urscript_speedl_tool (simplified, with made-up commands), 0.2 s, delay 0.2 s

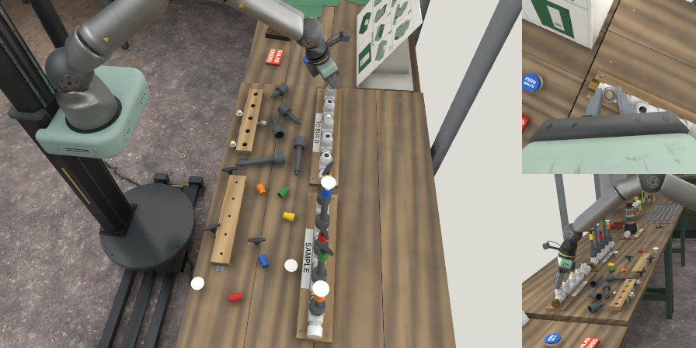R 176 864 964, 38 91 15, 36 1 -93, 24. Camera 959, -4 81 58, 100 5 0

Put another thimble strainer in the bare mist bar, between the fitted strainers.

speedl(in_tool([0.005, -0.003, -0.094, 0.00, 0.00, 0.00]), a=5)
rq_move(199)
